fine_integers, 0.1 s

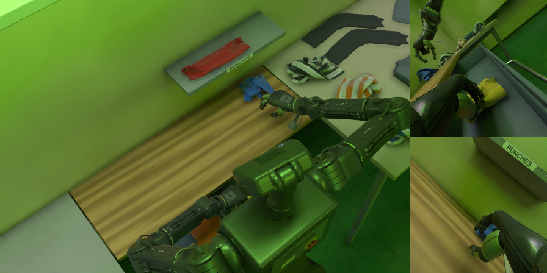R 465 -397 887, 40 11 -91, 88 23 42, 34, tips 15 22 124, 24 71 126, 7 72 125, -10 40 66, -21 39 60. L 289 -114 708, 0 -29 -96, -1 96 -29, 1, tips 16 -39 123, 23 -55 125, 6 -55 124, -10 -42 56, -22 -42 51. Base. Camera -325 439 2433, 46 -31 -83, -62 -79 -5
46456,-39690,88711,17307,22529,4933,3389,1515,2248,12447,2399,7106,12563,663,7168,12547,-972,3995,6626,-2147,3914,5956,28889,-11426,70765,-152,31078,-4571,68,1634,-3905,12266,2336,-5485,12494,553,-5460,12439,-977,-4245,5587,-2177,-4180,5109,0,0,0

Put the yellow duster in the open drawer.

46426,-39692,88686,17313,22532,4930,3399,1526,2227,12448,2397,7112,12561,661,7174,12544,-975,4070,6600,-2131,3915,5965,28959,-9423,70044,-149,31042,-4825,4,1742,-5406,11664,2169,-4627,12161,570,-4752,12118,-986,-4265,5560,-2118,-4160,5129,2,1,-1
